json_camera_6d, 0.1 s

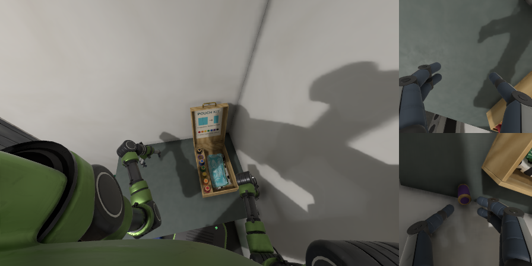R 321 372 887, 20 36 91, -59 -70 41, 42, tips 0 -30 145, 12 29 147, -12 29 146. L -315 180 912, 0 58 82, 82 -46 33, 89, tips 0 53 146, 12 -53 147, -12 -52 147. Base. Camera 1016, 0 -58 -82
{"right": {"position": [0.321, 0.372, 0.887], "rotation": [-0.786, 0.614, -0.072, -0.585, -0.701, 0.408], "gripper": 0.042, "thumb": [0.000, -0.030, 0.145], "index": [0.012, 0.029, 0.147], "middle": [-0.012, 0.029, 0.146]}, "left": {"position": [-0.315, 0.180, 0.912], "rotation": [-0.566, -0.672, 0.477, 0.824, -0.464, 0.325], "gripper": 0.089, "thumb": [0.000, 0.053, 0.146], "index": [0.012, -0.053, 0.147], "middle": [-0.012, -0.052, 0.147]}, "base": [0.000, 0.000, 0.000]}

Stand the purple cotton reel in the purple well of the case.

{"right": {"position": [0.322, 0.386, 0.907], "rotation": [-0.790, 0.609, -0.070, -0.580, -0.704, 0.411], "gripper": 0.042, "thumb": [0.000, -0.030, 0.145], "index": [0.012, 0.029, 0.147], "middle": [-0.012, 0.029, 0.146]}, "left": {"position": [-0.315, 0.180, 0.912], "rotation": [-0.566, -0.672, 0.477, 0.824, -0.464, 0.325], "gripper": 0.089, "thumb": [0.000, 0.054, 0.146], "index": [0.012, -0.053, 0.147], "middle": [-0.012, -0.053, 0.147]}, "base": [0.000, 0.000, 0.000]}
